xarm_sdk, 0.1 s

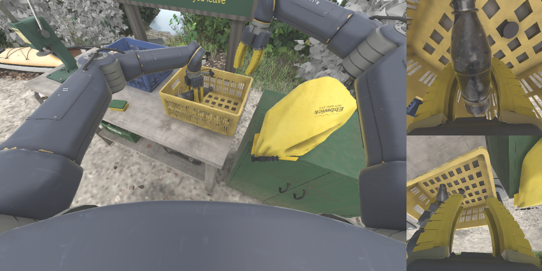R 695 -162 1126, -7 14 -99, -74 -67 -5, 46. L 707 70 948, 4 3 -100, -85 -52 -5, 57. Camera 91 2 1473, 56 2 -83, 3 -100 0
right.set_servo_cartesian([695.2, -162.3, 1126.2, -177.4, 8.7, -47.2])
right.set_gripper_position(357)
left.set_servo_cartesian([706.6, 69.8, 947.7, -177.3, 0.3, -58.7])
left.set_gripper_position(439)

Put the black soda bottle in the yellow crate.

right.set_servo_cartesian([695.2, -162.2, 1126.2, -177.4, 8.7, -47.1])
right.set_gripper_position(352)
left.set_servo_cartesian([706.6, 69.8, 922.7, -177.1, 0.1, -58.6])
left.set_gripper_position(405)
